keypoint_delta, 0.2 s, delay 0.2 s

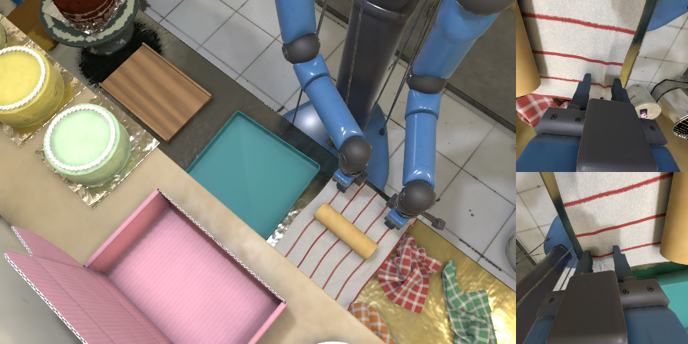R 195 1241 393, 4 100 -3, -68 0 -73, 40. L 325 1244 284, 0 100 0, 69 0 73, 40. Base. Camera 2078, -5 94 33, 100 5 0

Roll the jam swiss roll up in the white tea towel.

R500500500486500486514500515 L500502500486500485514501514 B500500500
